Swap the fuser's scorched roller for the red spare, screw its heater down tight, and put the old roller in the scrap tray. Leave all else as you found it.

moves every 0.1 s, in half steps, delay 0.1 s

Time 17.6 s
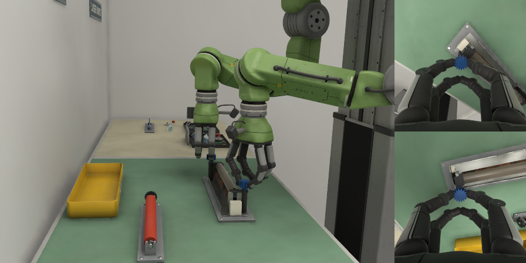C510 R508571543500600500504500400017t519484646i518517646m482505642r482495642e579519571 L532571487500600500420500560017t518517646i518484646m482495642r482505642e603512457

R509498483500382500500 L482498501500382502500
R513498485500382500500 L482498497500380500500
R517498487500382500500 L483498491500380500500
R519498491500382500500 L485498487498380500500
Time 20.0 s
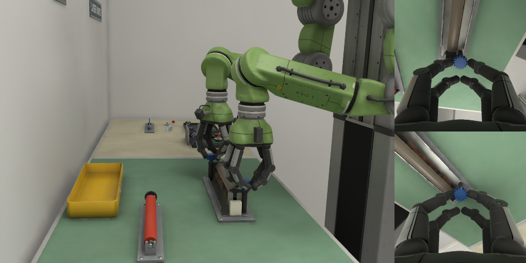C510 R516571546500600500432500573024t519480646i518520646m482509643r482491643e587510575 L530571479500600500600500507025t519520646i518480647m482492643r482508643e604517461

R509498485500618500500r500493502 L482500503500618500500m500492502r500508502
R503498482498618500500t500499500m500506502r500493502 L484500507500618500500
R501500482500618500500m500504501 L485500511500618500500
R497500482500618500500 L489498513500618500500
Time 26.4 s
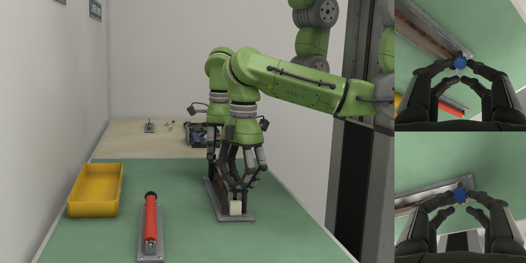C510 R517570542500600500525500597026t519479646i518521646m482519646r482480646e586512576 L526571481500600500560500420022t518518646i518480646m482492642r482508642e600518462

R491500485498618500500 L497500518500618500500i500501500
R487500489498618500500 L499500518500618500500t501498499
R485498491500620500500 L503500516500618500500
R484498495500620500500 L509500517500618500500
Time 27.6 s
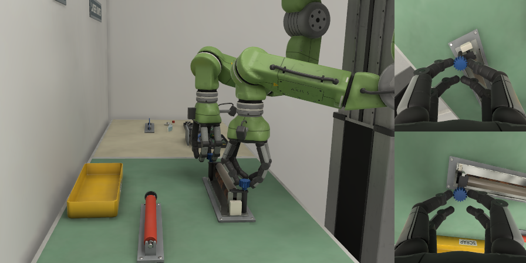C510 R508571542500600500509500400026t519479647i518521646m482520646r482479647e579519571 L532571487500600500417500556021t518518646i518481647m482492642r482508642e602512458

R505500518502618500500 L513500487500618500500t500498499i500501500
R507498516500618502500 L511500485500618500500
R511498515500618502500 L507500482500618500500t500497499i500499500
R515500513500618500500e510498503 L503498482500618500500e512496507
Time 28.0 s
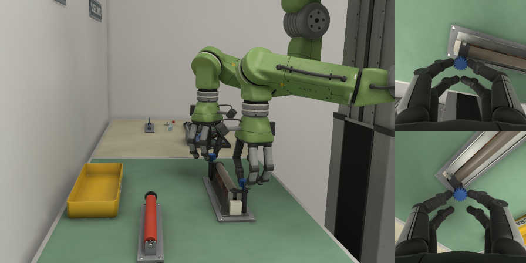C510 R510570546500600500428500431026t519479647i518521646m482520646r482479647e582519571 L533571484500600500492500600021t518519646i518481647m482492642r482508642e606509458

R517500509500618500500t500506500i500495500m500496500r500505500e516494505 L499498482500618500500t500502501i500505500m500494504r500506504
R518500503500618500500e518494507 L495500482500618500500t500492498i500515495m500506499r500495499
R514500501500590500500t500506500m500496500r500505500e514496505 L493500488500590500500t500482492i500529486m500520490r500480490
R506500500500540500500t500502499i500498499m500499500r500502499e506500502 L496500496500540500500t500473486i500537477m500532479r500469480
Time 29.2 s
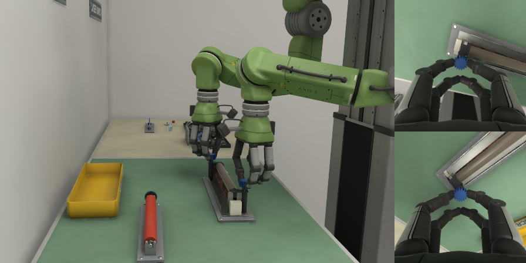C510 R509571545500600500460500408017t519485646i518518646m482506642r482496642e581518571 L533571485500600500454500589017t518517646i518484646m482495643r482506643e605511457

R501498480500382498500i500468484m500481490r500518490 L485498511500382500500t500473486i500537478m500527482r500473482
R505498480500382498500t500522490r500517491e492504501 L484500507500382500500e488506503
R509498483500382500500i500469485m500482491 L482498503498380500500
R513498485500382500500 L482498499498380500500
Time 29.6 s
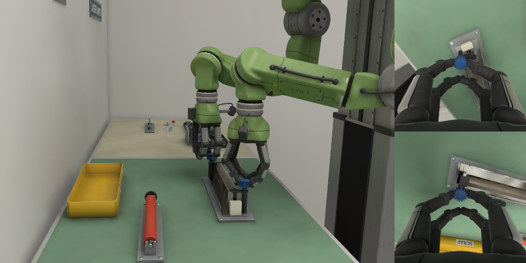C510 R509571540500600500556500417017t519484646i518517646m482506642r482496642e578519572 L530571488501600500400500508017t518517645i518484646m482495643r482505642e600513458

R517498489500382500500t500521490i500471486m500484491r500516491 L482498495500382502500
R519498491500380500500t500520491i500472487m500485492r500515492 L483498491500382502500
R520498495500382500500t500519492i500473488r500514493 L487498487500382500500
R522498501500382498500m500486493r500513493 L489498483500380500500
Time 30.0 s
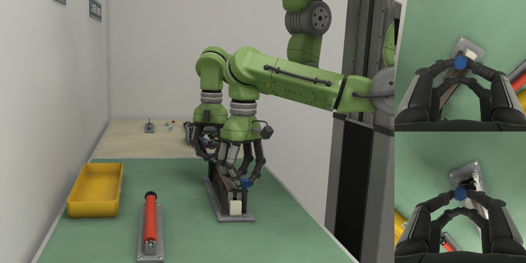C510 R512570538499600500598501481017t519484647i518518646m482506643r482496642e579517573 L526570487500600500423500436017t518517645i518484646m482495643r482505642e599515460

R520500505502382498500i500474488 L493500482498382500500
R519500509502382500500t500519492i500475489m500487494r500512494 L497498480498382500500
R517498513500382500500t500518492i500476489m500488494r500511494 L501498480500382500500
R513498517500382500500t500517493i500477490m500489495r500511495 L505500480500382500500
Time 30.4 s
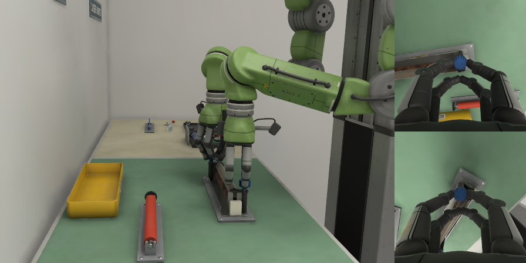C510 R516570540500600500568500573018t519484647i518517646m482506643r482495642e583514576 L525570483500600500514500401017t518516645i518484646m482495643r482505642e598517462

R509500519500382500500r500510495 L509498483500382500500
R507500518500382500500m500490495 L513498485500382500500
R501498520500382500500t500516493i500478491r500509495 L515500487500382498500
R497498520500382500500r500509496e508496495 L517498491500382498500e506498500
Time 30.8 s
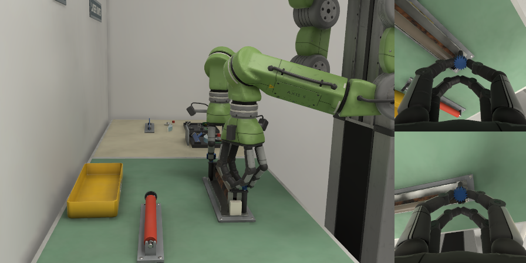C510 R517570543500600500486500599018t519484647i518517646m482506643r482495642e587511576 L527570480500600500586500448017t518516645i518484646m482495643r482505642e601518462

R493500518502382500500t500508497i500489496m500495498r500505498 L518498495500382500500t500486494i500521491m500515492r500485492
R489500515502382500500t500501500i500499500m500499500r500501500 L520498499500380500500t500499500i500500501m500501500r500499500
R491498511500408500500t500499500i500501500m500501500r500499500 L516498501500408500500t500501500i500499500m500499500r500501500
R496500506500456500500t500499500i500501500m500501500r500499500 L506500500500456500500t500501500i500499500m500499500r500501500
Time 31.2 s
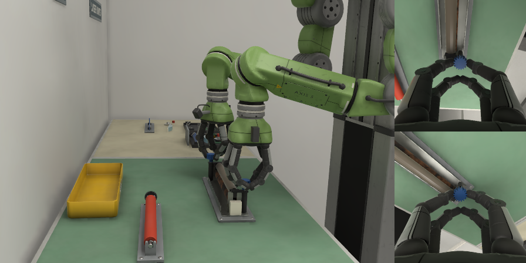C510 R516570546500600500422500562020t519482647i518518647m482507644r482494643e587511575 L530570479500600500598500522020t518518646i518482647m482494644r482506643e604517461

Rt500498500i500502500m500502500r500498500 Lt500502499i500499499m500499499r500501499
Rt500498500i500502500m500503500r500497500 L500500500t500502499i500499499m500498499r500502499
Rt500496500i500504500m500503500r500497500
Rt500498499i500502499m500505500r500494500 Lt500501500i500499500m500499500r500501500
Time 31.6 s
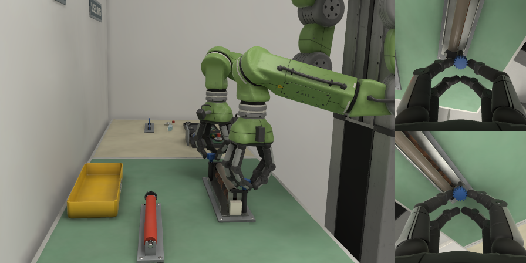C510 R515570547500600500415500553026t519479647i518521647m482510644r482491643e587510574 L531570479500600500595500532024t518521645i518480646m482492643r482509642e605517461

Ri500499499m500507501r500492502 Lt500500501m500492502r500508502
R504498496500530500500t500501500i500499500m500508502r500491503 L496500500500532500500m500490503r500510503
R509498491500578500500m500506502r500493503 L488500499500580500500m500490503r500509503
R509500487500610502500m500504502r500495502 L484500501500608500500i500499500r500506502
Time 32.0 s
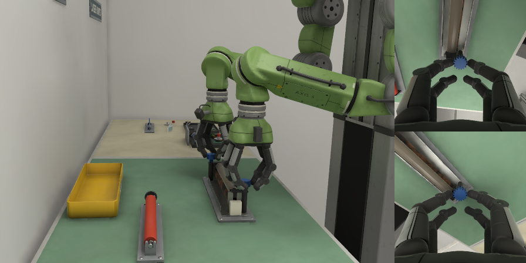C510 R516570546500600501426500567027t519479647i518521646m482517645r482483645e587510574 L530570479500600500599500515024t518521646i518480646m482484645r482516645e605517461

R509502485500618502500 L482500503498616500500m500496501
R505500482498618500500m500502501 L484498507498618500500r500502501
R501500482498620500500r500499500 L487498511500620500500
R497500482500620500500 L489500515500620500500
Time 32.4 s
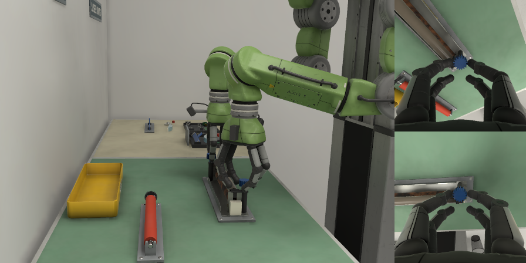C510 R517570543500600500505500600027t519479647i518522647m482520647r482480647e587512576 L526570480500600500575500433025t518521646i518479646m482480646r482520646e601517462

R493500484500618500500 L491500515500618500500
R489498485500618500500 L497500516500618500500
R487498489500618500500 L501500518500618500500
R486500493500618500500 L505500518500618500500
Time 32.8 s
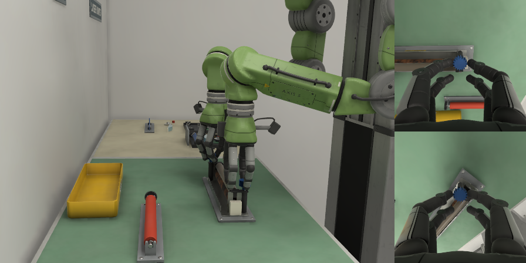C510 R515570539500600500581500559027t519479647i518522647m482521647r482479647e583515576 L525570484500600500494500400025t518521646i518479646m482479646r482521647e598517462

R484500495500618500500 L509498517500618500500
R482498499500618500500 L511498515500618500500
R484498505500618500500 L513500511500618500500
R486500507500620502500 L516500507500618500500
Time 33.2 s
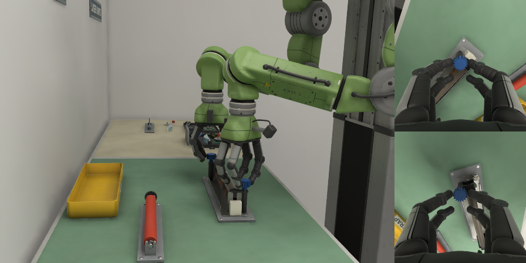C510 R511570539500600500593500463026t519479647i518522647m482521647r482479647e579518573 L527570487500600500412500452025t518521646i518479646m482479646r482521647e598515460

R485500509500618502500e498502498 L520500503500618498500e513496491
R489500513500618500500 L520498501500618500500
R493500518500618500500 L518500497500618500500
R497500518500618500500 L516500493500618500500
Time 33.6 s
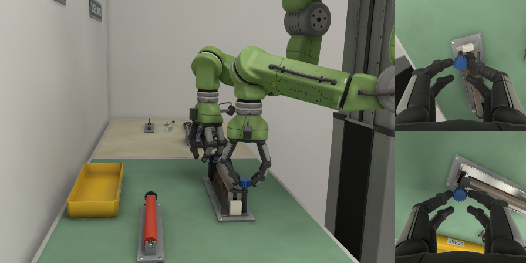C510 R509570541500600500539500408026t519479647i518522647m482521647r482479647e578518572 L531570488500600500404500527025t518521646i518479646m482479646r482521647e601514458

R501500518500618500500 L515500489500618500500
R505498516500618500500 L511500485500618500500
R507498516500618500500 L509500485500618498500
R511500515500618500500 L505498484500618500500
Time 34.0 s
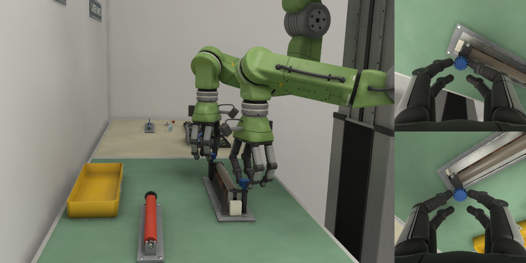C510 R509570545500600500443500418026t519479647i518522647m482521647r482479647e581519571 L533570485500600500472500596025t518521646i518479646m482479646r482521647e605510457

R513500511500618500500t500502500m500499500 L501498482500618500500t501501500
R515500509500618500500t500506500i500495500m500495500r500505500 L497500482500618500500t501496500i500504500m500504500r500495500
R518500505500618500500 L493500484500618500500
R514500503500586500500t500501499i500495500m500495500r500505500 L495500490500586500500i500504500m500504500r500495500
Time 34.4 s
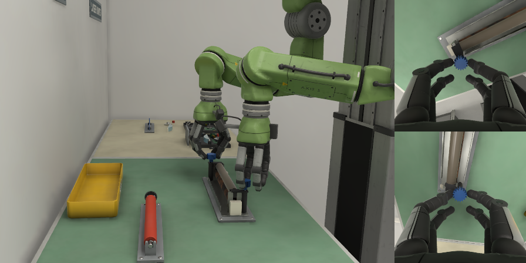C510 R512570547500600500400500493021t519482648i518519647m482518647r482482647e584519572 L533570481500600500557500582021t519519646i518481646m482482646r482517647e606507459

R506500500t500507497i500492497m500492497r500507497 L498500496500536500500t500502500i500501500m500504500r500497500
R496500498500476500500t500518492i500477490m500479490r500521490 L502500502500478500500t500490496i500516494m500514495r500485494
R488500497500424500500t500527487i500465481m500469482r500531482 L505500508500424500500t500479490i500530485m500527486r500472485
R484498495500394500500t500529485i500462478m500472482r500528483 L507500514500394500500t500472486i500538478m500533479r500466478
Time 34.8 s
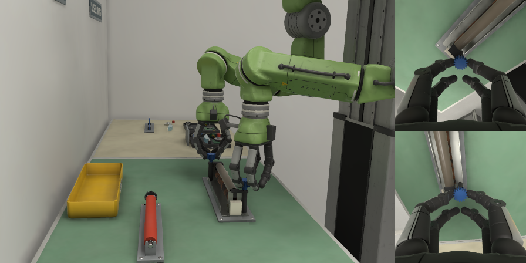C510 R512571547500600500400500491018t519484646i518518646m482506642r482494642e585519572 L533570481500600500556500583019t519518646i518483646m482491644r482508644e606507459

R485498491500384500500m500476485 L505498518500384500500i500536479m500525484r500475484
R487498487500382500500t500526487i500464480m500477487r500522487 L499498518500382500500i500537479m500525485
R489498485500382500500t500525488i500466482m500479488r500520489 L495498518500382500500
R493498482500380500500t500523489i500467483m500481489r500519490 L493498516500380502500
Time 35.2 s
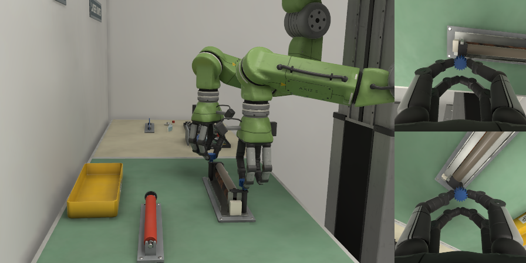C510 R509570545500600500451500413017t519485646i518518646m482505642r482495642e580519571 L533570485501600500463500593017t519516645i518484646m482494642r482504641e605510457

R497498480500380500500i500468484m500482490r500518490 L489498513500380502500
R501498480500382500500t500522490i500470485m500483491r500517491 L485498511500382500500
R505498480500382500500t500521491i500471486m500484492r500516492 L484498507500382500500
R511498483500382500500t500520491i500472486m500485492r500515492 L482498503500382500500
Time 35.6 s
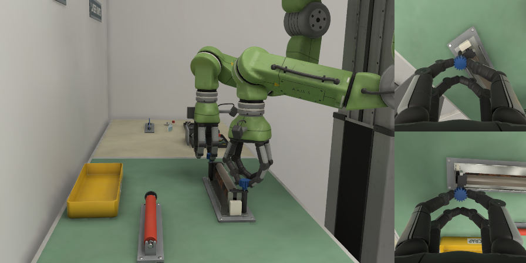C510 R508570542500600500528500404017t519484647i518518646m482505642r482495642e579519571 L531570488500600500408500539017t519516645i518483646m482494642r482504642e602513458

R515498485500380500500i500473487r500514493 L482498499500380500500
R517498489500382498500t500519492i500474488m500487493r500513494 L482498495500382502500
R518498493500382498500i500475489r500512494 L485498491498382502500
R520498497500382500500t500518492m500488494 L487498487500380500500
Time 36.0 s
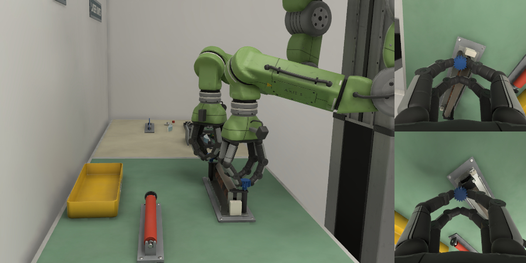C510 R511570538500600500596500472018t519484647i518518646m482505642r482494642e579517573 L527570487500600500418500443017t519516645i518483646m482494642r482504642e598516460

R522498501500382500500i500476489m500489494r500511494 L489498485500380500500
R520498505500382500500t499517493m500489495r500511495 L493498484498382500500
R517500509500382500500i500477490m500490495r500510495e515496509 L497498482498382500500e498502504
R515500513500382500500 L501500482500382500500
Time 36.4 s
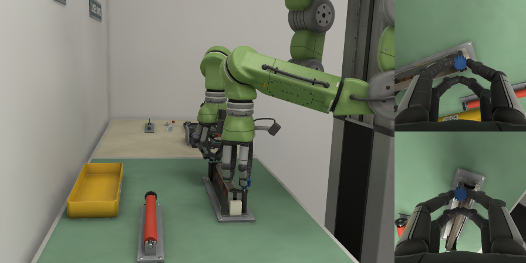C510 R515570539500600500582500558018t518484647i518518646m482505643r482494642e583515576 L525570484500600500494500400017t519516645i518483646m482494642r482504642e597517462

R513500515500382500500t500516493 L505500482500382500500
R509500517502382500500i500478490 L509500485500382500500
R505500518502382500500 L513500487500384500500
R501500520500380500500 L515500489500382500500
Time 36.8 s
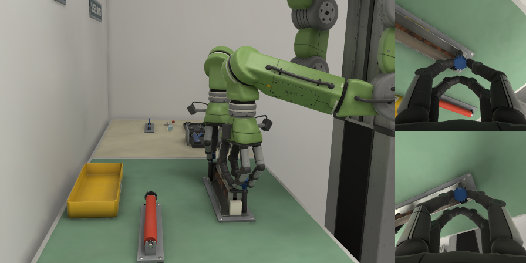C510 R517570542500600500506500600018t518484647i518518646m482505643r482494642e586512576 L526570480500600500574500432017t519516645i518483646m482494642r482504642e600518462

R497500520500382500500t501515494i500479491m500491496r500509496 L517500491498382500500t500475488i500536479m500524485r500476485
R493498518500382500500t500508497i500490496m500495498r500504498 L516500495498382500500t500488495i500519492m500512494r500488494
R489498515500382500500t499500500i500500501m500499500r500500501 L518500501500382500500t500501500i500501500m500501500r500499500
R491500509500412500500t499499500i500501500m500501500r500499500 L514500503500412500500i500499500m500499500r500501500
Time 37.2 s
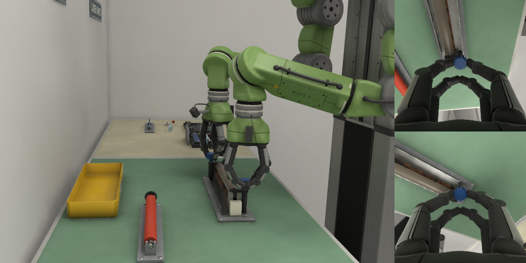C510 R516570546500600500426500567019t518483647i518518647m482506643r482493643e587510574 L530570479500600500599500515019t519518646i518483646m482493643r482505642e604518461

R496500504500460500500t500499500i500501500m500502500r500499500 L506498500500460500500t500501500i500499500m500499500r500501500
Rt500498499i500502499m500502499r500498499 Lt500501500i500499500m500499500r500501500
Rt500497500i500503500m500503500r500497500 L500500500t500501500i500499500m500499500r500501500
Rt500497500i500503500m500503500r500497500 Lt500501499r500501499
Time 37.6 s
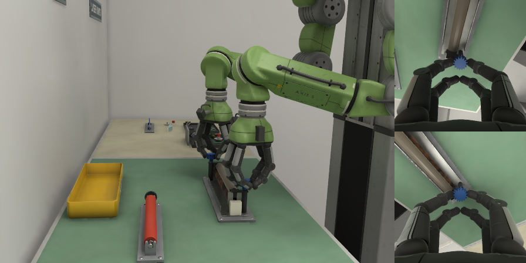C510 R515570547500600500415500553025t518480647i518521647m482508643r482491643e587510574 L531570479500600500595500533023t519519646i518480647m482491643r482507643e605518461

Ri500501500m500507502r500493502
Rt501500500i500499500m500508503r500493503 Lm500497501r500503501
Rt501498500i500501500m500510503r500490503 Lt500504501i500497500m500489502r500512503
Ri500501500m500508502r500492502 Li500496500m500488503r500514504
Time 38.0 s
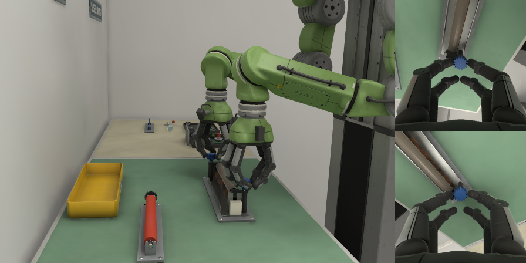C510 R515570547500600500415500553027t518478647i518522647m482517646r482483646e587510574 L531570479500600500595500532025t519521645i518480647m482488644r482511643e604518461

Rm500506501r500494501 Lm500489502r500512503
Lm500493502r500507502
R500488500 L500488500r500504501
R500470500500502502500 L500472500
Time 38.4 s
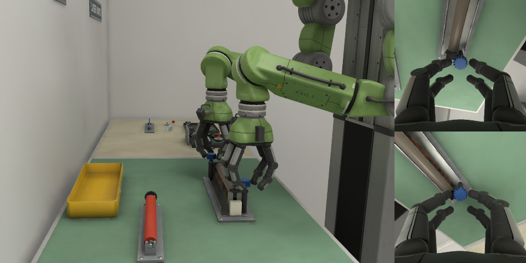C510 R515570547500600500415500553030t519477647i518523647m482522646r482478647e587510574 L531570479500600500595500532031t519524646i518476647m482478646r482522646e604518461

R500466502500530502500 L497460508500528500500
R502472502500570500500 L497460522500566500500
R502480506500596498500 L492472532500590500500
R501486510500608500500 L489486539500602498500
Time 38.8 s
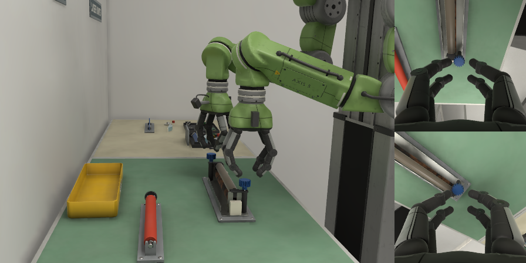C510 R515563547500600500447500585030t519477647i518523647m482522647r482478647e587509574 L530561483499600500600501491031t519524646i518476647m482477647r482523646e601517460

R503492514500612500500 L487496543500606498500
R503494514500614500500 L487498545500608500500
R505496516500614500500 L487500545500608500500
R505498516500614500500 L487500545502608500500
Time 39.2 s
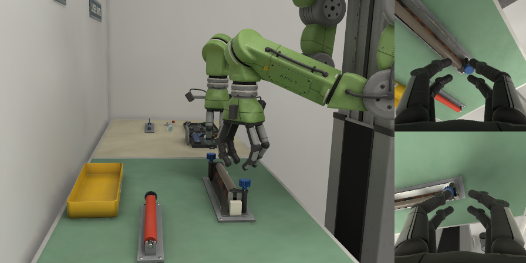C510 R516562550499600500519500598030t519477647i518523647m482522647r482478647e589510573 L527561492500600499570499428031t519524646i518476647m482477647r482523646e595517460

R505498516500614500500 L489498543502606500500
R503500516500612500500 L489498543500606500500
R503500516500610498500 L487500543500608500500
R505500516500606498500 L487500543502608500500
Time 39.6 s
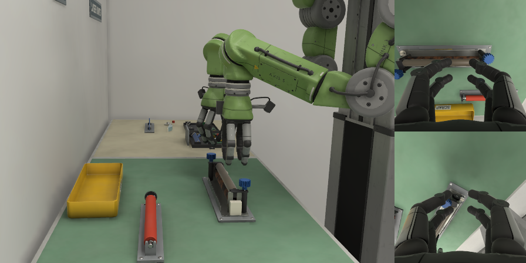C510 R517561554500600500591500541030t519477647i518523647m482522647r482478647e591512571 L524561503500600499485499401031t519524646i518476647m482477647r482523646e587516462

R503500512500574500500 L489504543502608500500
R502500506500532500500 L489510541500608500500
L492522532500608500500
L495534522502606500500
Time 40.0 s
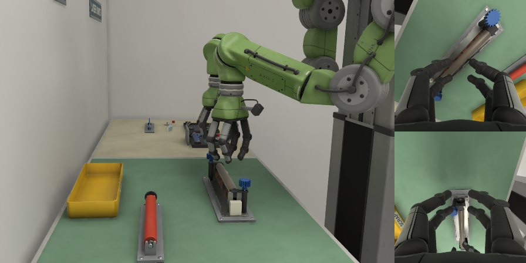C510 R517561556500600500600500508030t519477647i518523647m482522647r482478647e592513570 L522563511500600499424500435031t519524646i518476647m482477647r482523646e582515465

L497546512502588500500
L500556506502564500500
L500550502502536500500
L500538498500512502500i500501500m500501500r500499500
